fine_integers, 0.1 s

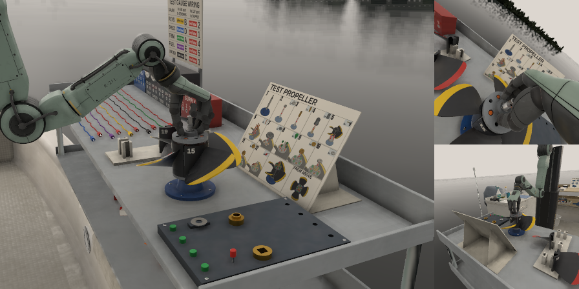R 575 -19 1071, 2 3 -100, 100 4 2, 34, tips 19 28 149, 31 80 150, 8 80 150, -13 52 69. Base. Camera 69 -1185 1466, 43 84 -33, 89 -45 1
57509,-1854,107078,-21672,-22603,-526,3365,1936,2774,14891,3095,8048,15015,835,8048,15034,-1346,5153,6853,0,0,0

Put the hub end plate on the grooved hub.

57515,-1855,106591,-21676,-22605,-534,1904,2062,4972,14384,2970,7141,14785,784,7019,14655,-1344,5105,6909,4,0,-1
